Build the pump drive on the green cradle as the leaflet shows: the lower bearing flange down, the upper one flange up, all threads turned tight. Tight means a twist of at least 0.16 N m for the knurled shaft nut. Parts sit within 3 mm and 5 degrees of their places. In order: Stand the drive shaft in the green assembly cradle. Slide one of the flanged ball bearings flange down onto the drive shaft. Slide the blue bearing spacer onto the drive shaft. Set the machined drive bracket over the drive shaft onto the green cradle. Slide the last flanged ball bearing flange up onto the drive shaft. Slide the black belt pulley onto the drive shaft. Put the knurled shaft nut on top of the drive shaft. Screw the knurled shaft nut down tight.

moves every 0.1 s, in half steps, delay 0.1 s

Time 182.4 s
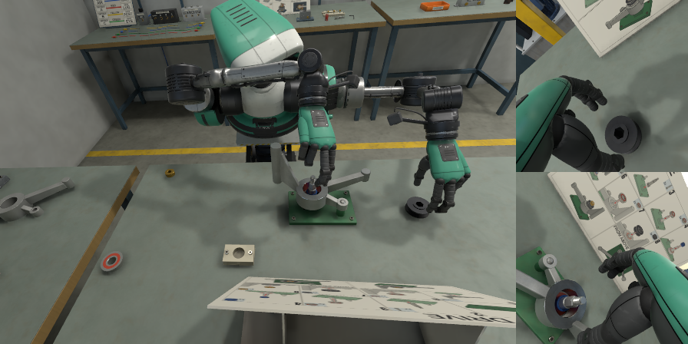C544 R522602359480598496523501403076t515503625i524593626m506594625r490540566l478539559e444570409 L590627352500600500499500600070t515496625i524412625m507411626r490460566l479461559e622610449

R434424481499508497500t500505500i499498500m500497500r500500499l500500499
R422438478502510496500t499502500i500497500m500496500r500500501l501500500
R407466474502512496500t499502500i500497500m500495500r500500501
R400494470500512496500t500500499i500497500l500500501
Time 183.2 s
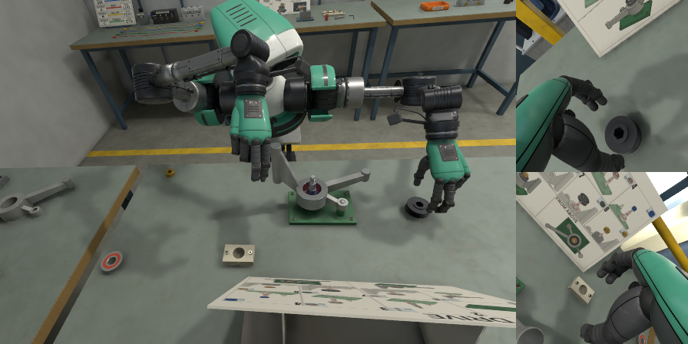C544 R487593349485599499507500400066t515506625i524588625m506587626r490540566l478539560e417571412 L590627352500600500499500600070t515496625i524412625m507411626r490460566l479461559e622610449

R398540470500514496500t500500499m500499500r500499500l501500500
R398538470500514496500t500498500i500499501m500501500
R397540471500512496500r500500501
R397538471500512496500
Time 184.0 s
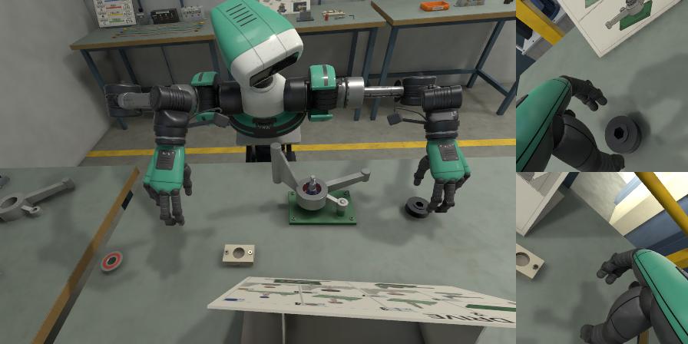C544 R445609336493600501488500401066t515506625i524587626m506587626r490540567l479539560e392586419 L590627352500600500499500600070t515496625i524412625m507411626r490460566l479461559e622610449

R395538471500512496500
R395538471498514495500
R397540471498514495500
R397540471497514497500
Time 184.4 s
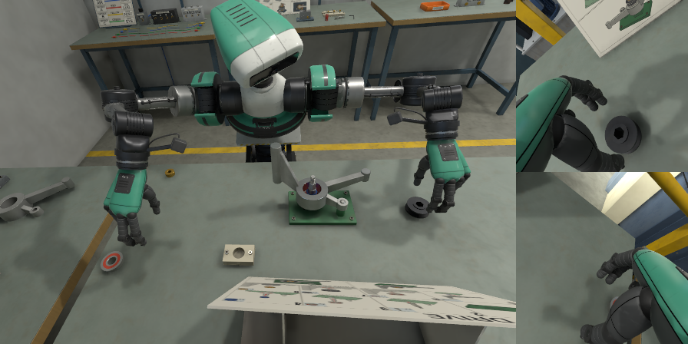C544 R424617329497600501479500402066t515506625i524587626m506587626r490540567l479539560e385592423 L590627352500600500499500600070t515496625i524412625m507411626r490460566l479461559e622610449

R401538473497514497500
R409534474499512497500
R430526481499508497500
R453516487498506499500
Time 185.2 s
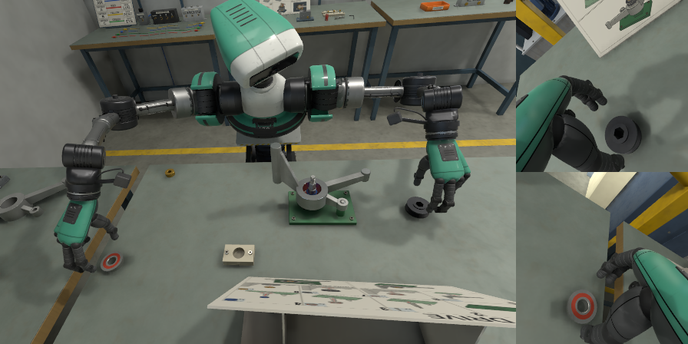C544 R400627322500600500469500405066t515506625i524587626m506587626r490540567l479539560e381597425 L590627352500600500499500600070t515496625i524412625m507411626r490460566l479461559e622610449

hold
hold
R500500500
R501500498
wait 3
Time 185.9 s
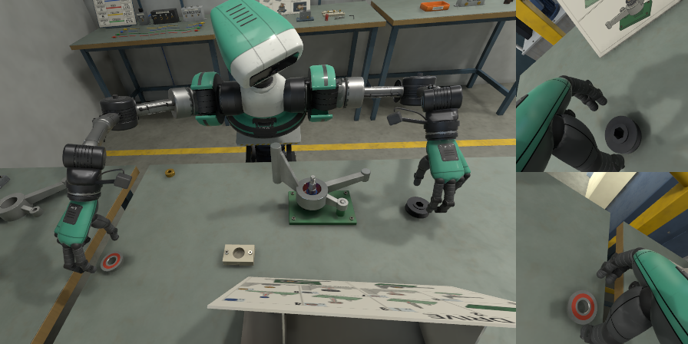C544 R400627322500600500469500405066t515506625i524587626m506587626r490540567l479539560e382597425 L590627352500600500499500600070t515496625i524412625m507411626r490460566l479461559e622610449

R501506503
R501514503
R499528502501500498500
R497536501
R499538502
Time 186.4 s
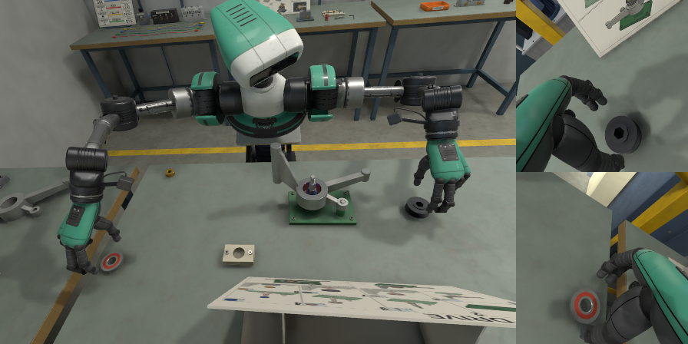C544 R400631322500600500469500405066t515506625i524587626m506587626r490540567l479539560e381599426 L590627352500600500499500600070t515496625i524412625m507411626r490460566l479461559e622610449

R499534502t500502500m500497500
R499526502t500508500i500495500m500492500e496504505
R500514500t500511500i500491500m500488500e498498504
R500504500t500511500i500491500m500488500
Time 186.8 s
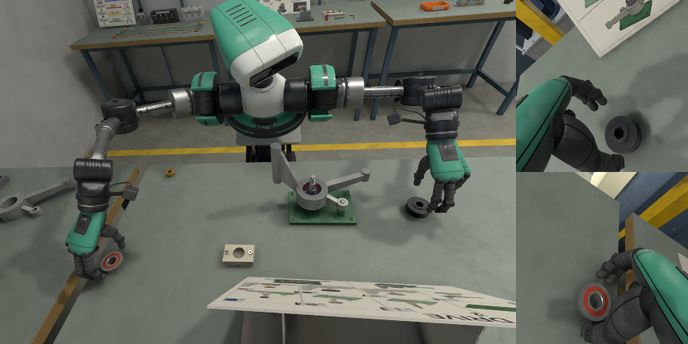C544 R400637323501600500469501405057t515511625i524584626m506581626r490540567l479539560e380600427 L590627352500600500499500600070t515496625i524412625m507411626r490460566l479461559e622610449

Rt500510500i500490500m500487500
Rt500498499i500488499m500501499
Rt500500499i500498499m500497498
Rt500507499i499499499m500496498r500500499l500500499
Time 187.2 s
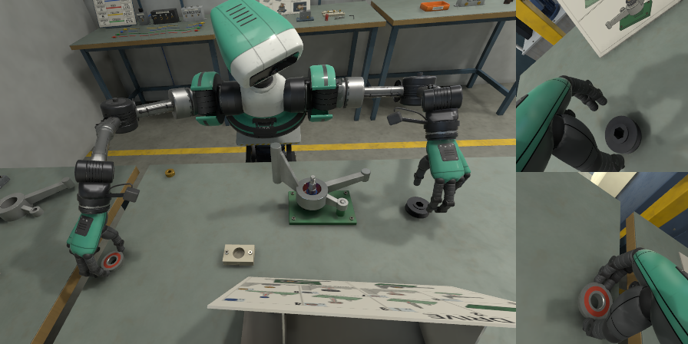C544 R400638322501600500469500405047t515512625i524574626m506576626r490540567l479539560e380600426 L590627352500600500499500600070t515496625i524412625m507411626r490460566l479461559e622610449

Rt501514499i499498499m500494499r500500497l500500498
Rt501515498i499496499m500494499l501500497
Rr500500497
Ri500495499m500493498r500500497l501500497
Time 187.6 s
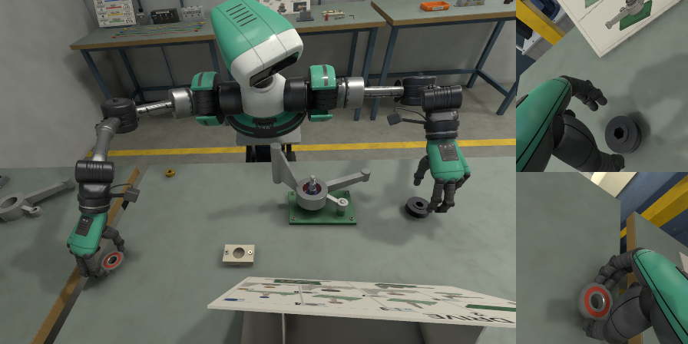C544 R400638322501600500469500405045t515515624i524576625m506575625r490540564l479539557e380600426 L590627352500600500499500600070t515496625i524412625m507411626r490460566l479461559e622610449

Rt501512499m500492498r500500497
Rr500500497l500500498
Rr500500497l500500498
R502496501
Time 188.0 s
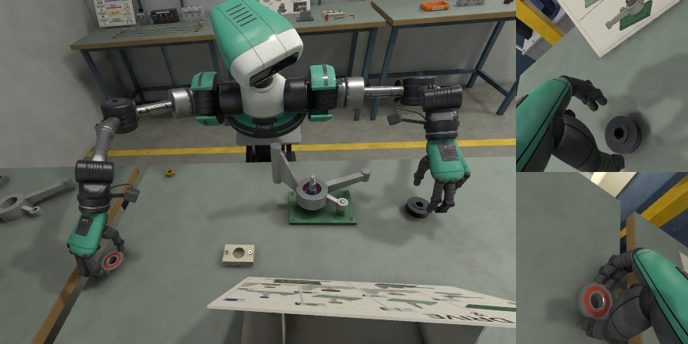C544 R400638322501600500469500405045t515515624i524575625m506575625r491540560l479539554e380600427 L590627352500600500499500600070t515496625i524412625m507411626r490460566l479461559e622610449

R504488502r500501498l500501498
R513476505
R531464509500496500500
R556458517500492500500r499501498l500501499
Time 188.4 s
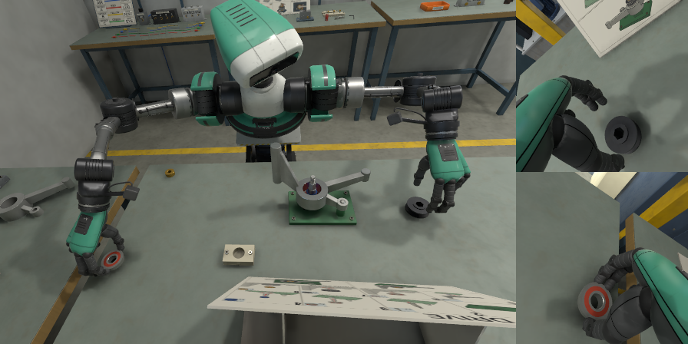C544 R402635323501600500469500405045t515515624i524575625m506575625r491540558l479540552e380599426 L590627352500600500499500600070t515496625i524412625m507411626r490460566l479461559e622610449

R579454523500490500500
R593452526500490500500
R599454527500488500500t500512498i499495500r500502499l500501499
R599454529500488500500e521470487
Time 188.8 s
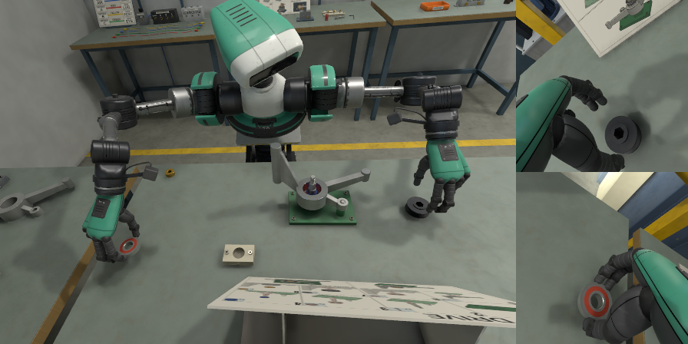C544 R418626328500600500476500403045t515515624i524575625m506575625r490541556l478541551e383595425 L590627352500600500499500600070t515496625i524412625m507411626r490460566l479461559e622610449

R599454529501488498500
R599454529501488498500
R601454528500488500500
R600454530500488500500
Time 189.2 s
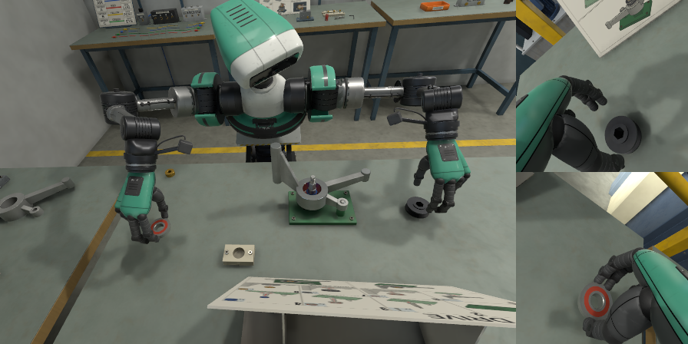C544 R438617334501600500484500401045t515515624i524575626m506575625r490543556l478542551e388589421 L590627352500600500499500600070t515496625i524412625m507411626r490460566l479461559e622610448

R599452529500488500500
R599454529503488499500
R599454527501488498500e548464479
R599454529500488500500
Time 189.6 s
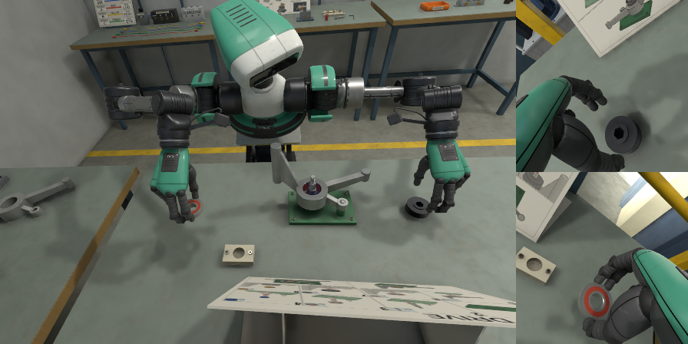C544 R459608340501600501493501400045t515515624i524575626m506575625r490543556l478542551e397583416 L590627352500600500499500600070t515496625i524412625m507411626r490460566l479461559e622610448

R599454529500488500500
R599454529500488500500
R599454529500488500500
R600454530500488500500
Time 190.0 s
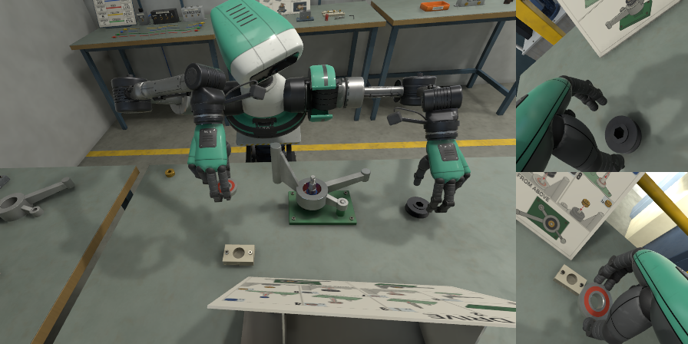C544 R479598346500600500501500400045t515515624i524575626m506575625r490543556l478542551e410576412 L590627352500600500499500600070t515496625i524412625m507411626r490460566l479461559e622610449

R600454530501488498500
R599460529499488497500
R599472529498488499500
R594498529500488500500e564484497
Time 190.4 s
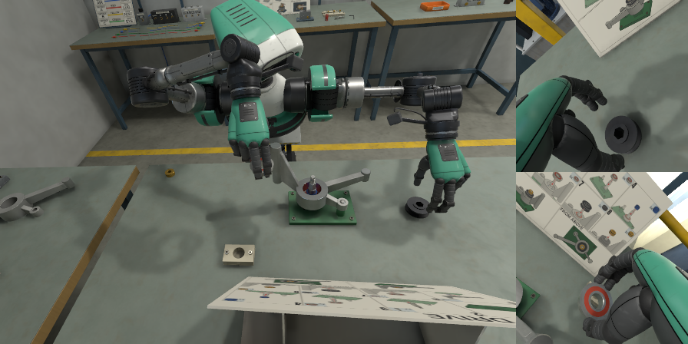C544 R500590352501600500510500400045t515515624i524575626m506575625r490543556l478542551e425571410 L590627352500600500499500600070t515496625i524412625m507411626r490460566l479461559e622610449

R589526527500488500500
R578552522498490499500
R568568520501492498500
R554564516501494498500
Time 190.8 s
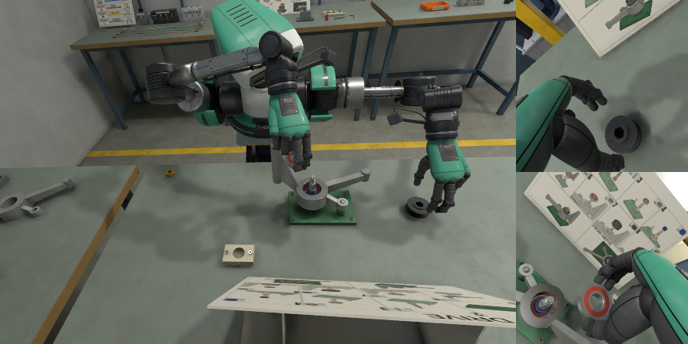C544 R517597357500600500518500402045t515515624i524575626m506575625r490543556l478542551e435572408 L590627352500600500499500600070t515496625i524412625m507411626r490460566l479461559e622610449

R538548512
R521528507498496499500
R507512503
hold
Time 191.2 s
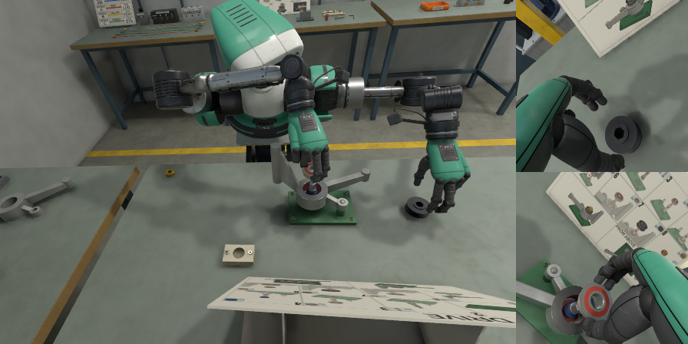C544 R525606359500600500521500402045t515515624i524575626m506575625r490543556l478542551e437574406 L590627352500600500499500600070t515496625i524412625m507411626r490460566l479461559e622610449

hold
hold
R501504503
R499510502
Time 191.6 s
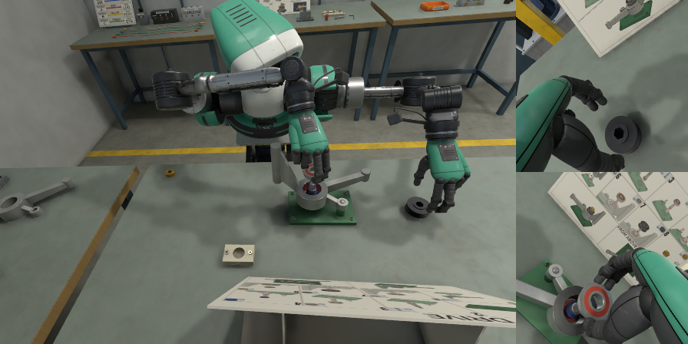C544 R524606359501600500521500402045t515515624i524575626m506575625r490543556l478542551e437574406 L590627352500600500499500600070t515496625i524412625m507411626r490460566l479461559e622610449

R500518500
R500524500
R499528502
R499530502
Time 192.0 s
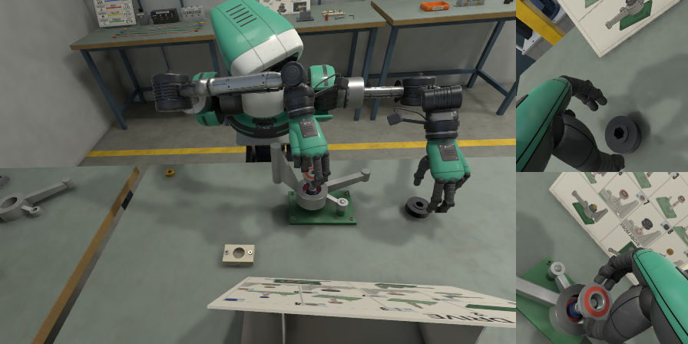C544 R525611359501600500521500402045t515515624i524575626m506575625r490543556l478542551e436576405 L590627352500600500499500600070t515496625i524412625m507411626r490460566l479461559e622610449

R499530502
R500528500
R500524500
R500522500
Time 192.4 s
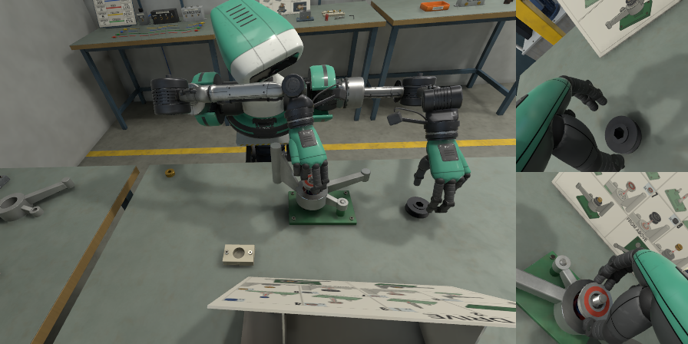C544 R524617359501600500521500402045t515515624i524575626m506575625r490543556l478542551e435578404 L590627352500600500499500600070t515496625i524412625m507411626r490460566l479461559e622610449

R499516502
R499510502
hold
hold
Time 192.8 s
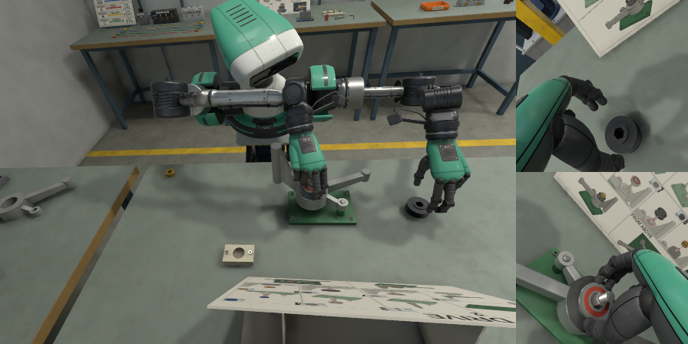C544 R524620359501600500521500402045t515515624i524575626m506575625r490543556l478542551e435578403 L590627352500600500499500600070t515496625i524412625m507411626r490460566l479461559e622610449

hold
Rt500506500i499498500m500496499
R500498500t499500500i500499500m500499500
R500496500t500499500i500501500m500501500
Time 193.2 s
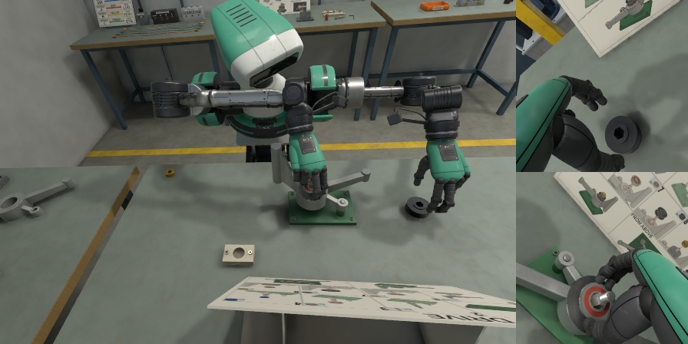C544 R524620359501600500521500402047t515514624i524576626m506575625r490543556l478542551e435578403 L590627352500600500499500600070t515496625i524412625m507411626r490460566l479461559e622610449

R499494502t500499500i500502500m500502500
R499482502t500499500i500503500m500503500
R500468500t500495500i500508500m500507500r500499502l500499501
R500454500t500494500i500508500m500509500r500498506l500498505
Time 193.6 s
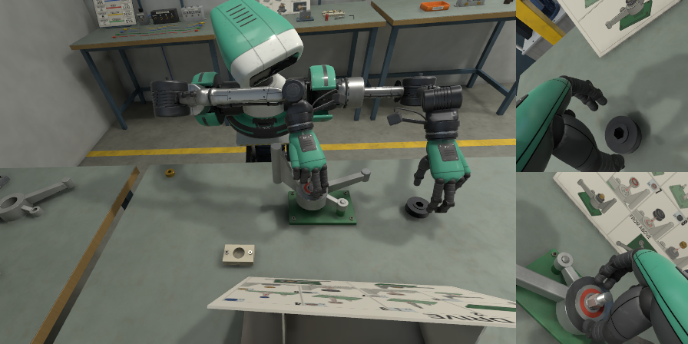C544 R524617359501600500521500402053t515512624i524580626m506579626r490543556l478541551e435577404 L590627352500600500499500600070t515496625i524412625m507411626r490460566l479461559e622610449

R499448502t500496500r500499505l500499504
R499450502t500499500m500503500r500499503l501498504
R500460500r500500502l501499504
R500478500r500500502l501499504
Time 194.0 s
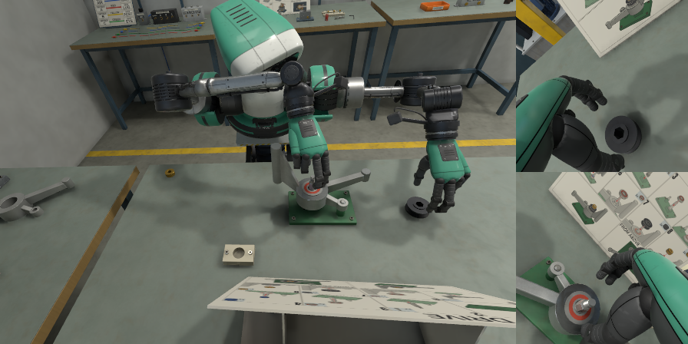C544 R524607359501600500521500402062t515508624i524585626m506586625r490541562l479539557e437574406 L590627352500600500499500600070t515496625i524412625m507411626r490460566l479461559e622610449

R500492500r500500502
Rr500500502
Rr500500502
R497496501r500500502 L499500502
R491486501 L499506502
R480470500r500499501 L500516500
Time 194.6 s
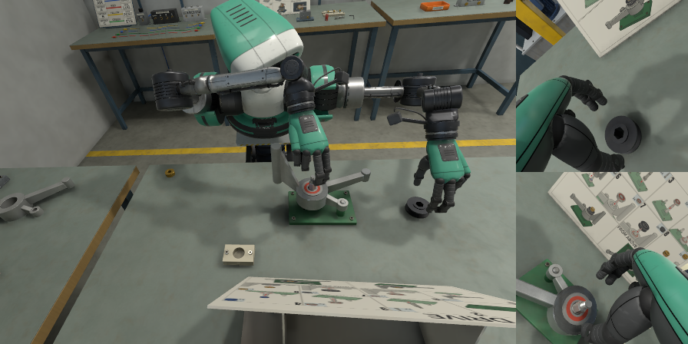C544 R524606359501600500521500402062t515508624i524585626m506586625r490541565l479539559e437574406 L590627352500600500499500600070t515496625i524412625m507411626r490460566l479461559e622610449

R464446502 L500530500499500502500
R448428504 L499540502
R431424503 L501542503
R420434503 L499538502t500499500i499503500m500503500
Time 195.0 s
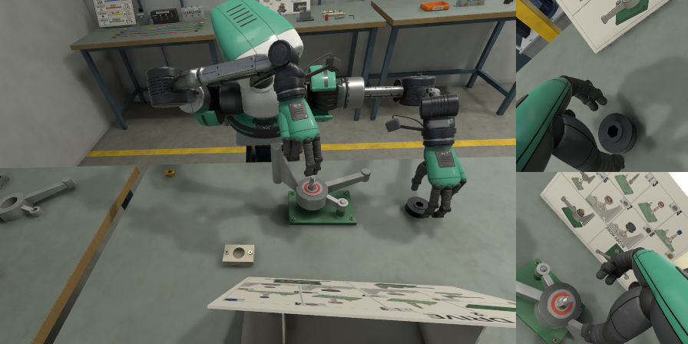C544 R516594360501600500521500402062t515508624i524585626m506586625r490540566l479539559e430571409 L590633352499600500499500600070t515496625i524412625m507411626r490460566l479461559e622611452

R405456503e432490523 L500528500t500493500i499508500m500508500
R396474504 L500516500t500496500i500505500m500505500
R389486505 L500506500t500497500i500505500m500505500
R387490504 Lt500497500i500505500m500506500
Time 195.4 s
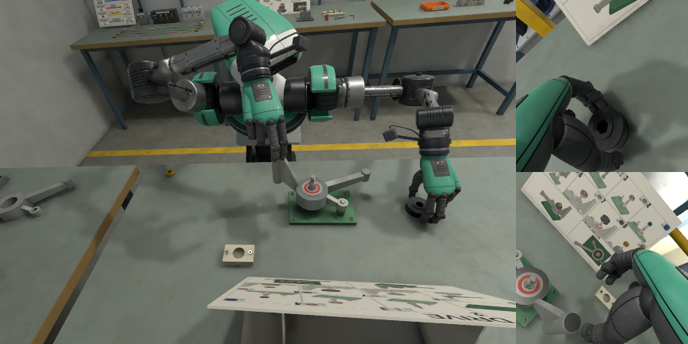C544 R496586360501600500521500402062t515508624i524585626m506586625r490540566l479539559e414571414 L590639352499600500499500600059t515491625i524418625m506417626r490460566l479461559e622612453

R386492504 Li500505500
R386494504 Lt500496500i500505500m500506499
R387492506 Lt500496500i500501500m500506499
R387492506501500503500e434522542 Lt500499500m500502500
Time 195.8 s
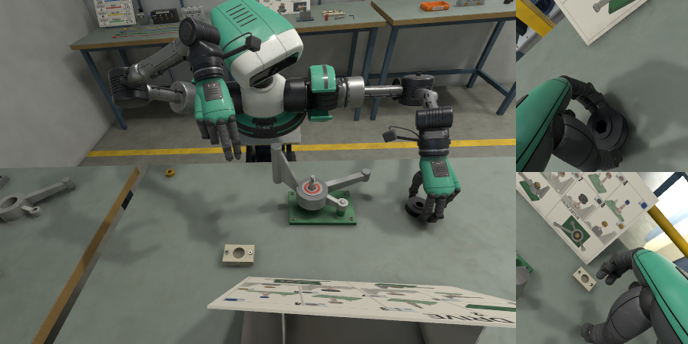C544 R473585361501600500521500402062t515508624i524585626m506586625r490540566l479539559e397577420 L590639352499600500499500600052t515489625i524422626m506423626r490460566l479461559e622612453

R387492504 Lt500494499i500503499m500503499r500500499l500500499
R389492505 Lt500488498i500506499m500505498r500500497l500500497
R392492504 Lt501485498i499507499m500507498
R398494505 Lr500500497l501499497
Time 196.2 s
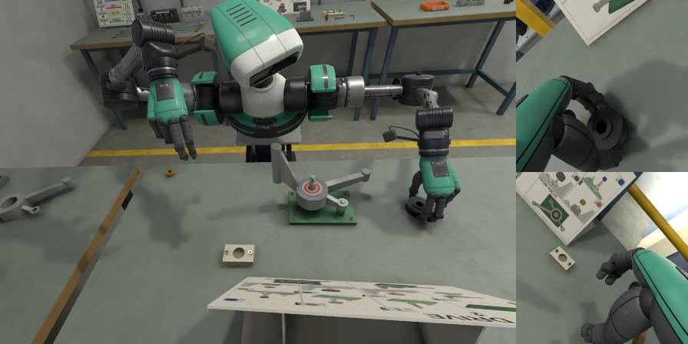C544 R449583361500600500521500402062t515508624i524585626m506586625r490540566l479539559e385582429 L590639352499600500499500600050t515488624i524423625m507423625r490460564l479461557e622611453

R422494504 Lt501485498i499508499m499509498r500500497l501499498
R449496502 Lr500500497l501499498
R476498501499500502500 Lr500500497l500500498
hold
